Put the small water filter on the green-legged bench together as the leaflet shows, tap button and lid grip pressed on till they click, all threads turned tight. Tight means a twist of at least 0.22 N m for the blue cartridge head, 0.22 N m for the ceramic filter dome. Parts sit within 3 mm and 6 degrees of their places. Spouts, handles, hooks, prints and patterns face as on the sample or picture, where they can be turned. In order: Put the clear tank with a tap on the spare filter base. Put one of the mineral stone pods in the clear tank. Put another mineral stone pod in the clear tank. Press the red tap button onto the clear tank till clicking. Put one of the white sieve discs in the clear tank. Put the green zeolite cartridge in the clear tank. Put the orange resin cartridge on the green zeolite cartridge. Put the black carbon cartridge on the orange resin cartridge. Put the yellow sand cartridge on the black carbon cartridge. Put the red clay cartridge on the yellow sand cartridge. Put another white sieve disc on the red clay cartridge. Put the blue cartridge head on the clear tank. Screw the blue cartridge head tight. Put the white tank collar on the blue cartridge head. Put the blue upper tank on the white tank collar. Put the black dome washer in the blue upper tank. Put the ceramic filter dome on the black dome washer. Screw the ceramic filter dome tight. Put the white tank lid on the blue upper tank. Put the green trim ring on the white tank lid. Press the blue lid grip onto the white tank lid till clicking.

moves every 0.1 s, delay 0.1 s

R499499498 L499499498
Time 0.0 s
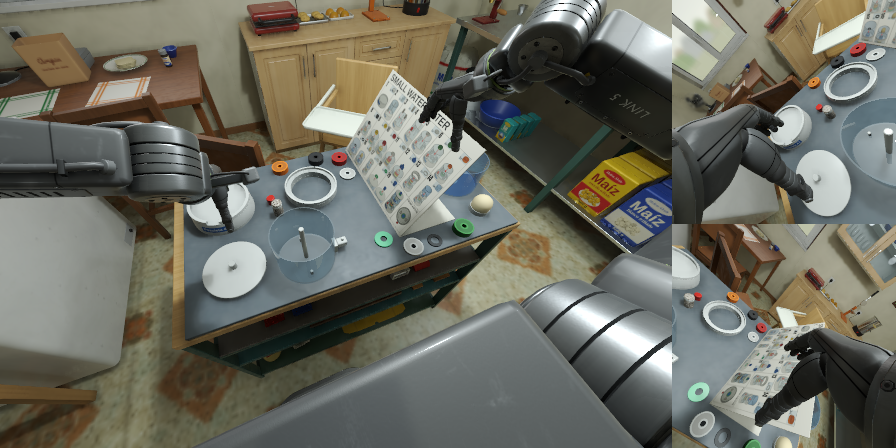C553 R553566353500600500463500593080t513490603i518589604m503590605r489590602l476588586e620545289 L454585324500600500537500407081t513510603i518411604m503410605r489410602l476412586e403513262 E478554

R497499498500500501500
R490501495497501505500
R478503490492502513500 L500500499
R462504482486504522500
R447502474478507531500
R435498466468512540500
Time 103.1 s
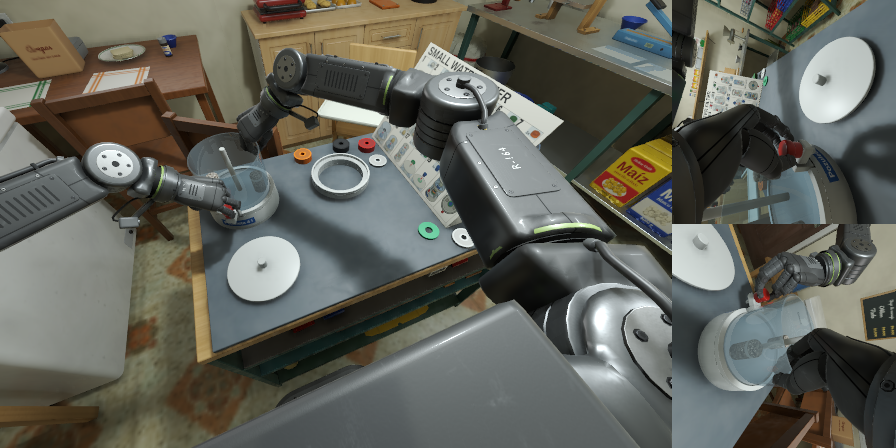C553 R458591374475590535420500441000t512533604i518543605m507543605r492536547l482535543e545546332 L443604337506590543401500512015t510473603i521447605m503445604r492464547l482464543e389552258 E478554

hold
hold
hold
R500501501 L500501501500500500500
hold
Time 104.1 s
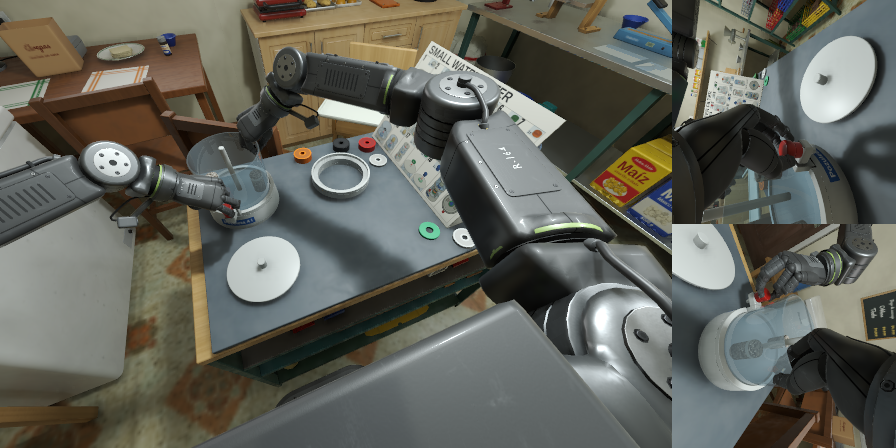C553 R458591373475590534420500441000t511533604i518544605m502544605r492536547l482535543e546546331 L443603336506590543401501512015t509473603i521447605m503445605r492464547l482464543e389550257 E478554

Rm503490495
L500500499
hold
Ri499489495m499488493
L501500499
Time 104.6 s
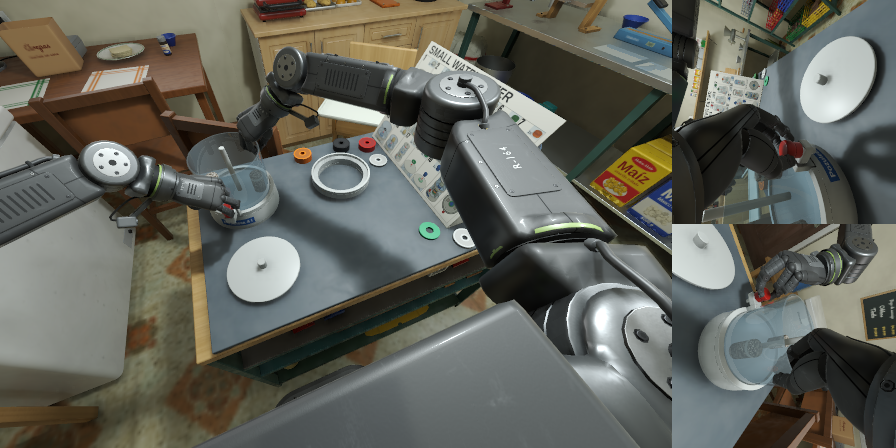C554 R458591373475590534420500441000t512533604i518544605m506544605r492536547l482535543e546546331 L443603336506590543401501512015t509473603i521447605m503445605r492464547l482464543e389550256 E478554

hold
Ri497492496 L500499499
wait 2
Ri498490496
Rt502521491i498492497m499490495 L501500499t507464481i496519492m501520491
Rt500508497i499497499m500496498 L501507499t502485495i498508498m501508497
R500501498t500499500i499501500m500501500 L501514500499500501500t500501500i499499500m501500500
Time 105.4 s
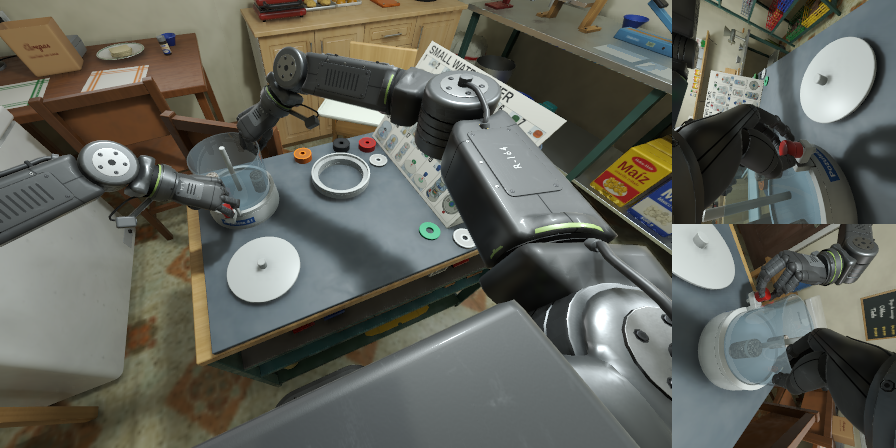C554 R458591373475590534420500441000t512533604i520544605m506544605r492536547l482535543e546546330 L443603336506590542401501512014t509473603i522447605m500446605r492464547l482464543e389550256 E478554

Rt500499500i500501500 L501515500i499498500m503498500
Rt500499500i500502500m500502500 Lt501501500i500497500m501499500
Rt500499500i500503500m500503500 Lt501501500i501496501m501498500
Rt500495500i500505500m500506500r500500501l500500501 Lt501505500i501492501m500495500r500500501l500500501
Rt500490500i500511500m500512500r500499503l500499503 Lt502513500i501484501m501489500r500500503l500502502
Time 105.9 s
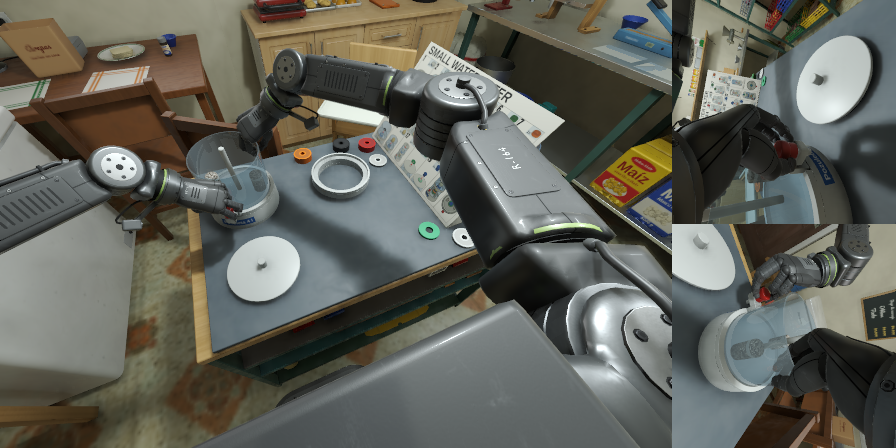C553 R458591373475590534420500441005t512530605i519548605m506548605r492536547l482536543e546546331 L444606336506591542401501513021t509477604i521447604m503441605r492464547l482464543e389552258 E478554

R501500501t501486500i501516500m500515500r500497504l501498504 Lt503511500i500481501m502492500r500501503l501503503
Rt501483500i501518500m500517500r500499505l500499503 Lt502507501i500480502m502496501r500502505l500501503
Rt500482500i500519500m500518500l501499504 Lt501502501i499493501r500501503l500500502
Rt500481500i500518500m500518500r500500502 Li499504500m501501500r500500503l500500501
Rt500484500i500516500m500516500r500500502l501499502 L501498497500500500500t501499500i499507500r500500502l500500501
